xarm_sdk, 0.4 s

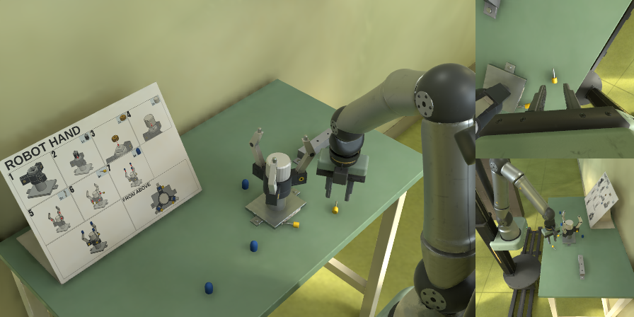R 381 -138 68, 3 -6 -100, -87 -50 0, 34. Base. Camera -166 775 1073, 53 -54 -65, -72 -70 0
arm.set_servo_cartesian([380.8, -137.5, 67.7, 179.8, -3.6, -60.2])
arm.set_gripper_position(266)
base.move(0.0, 0.0, 0.0)

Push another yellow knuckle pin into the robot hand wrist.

arm.set_servo_cartesian([382.0, -135.5, 47.8, 180.0, -10.0, -60.2])
base.move(-0.1, -0.1, 0.0)
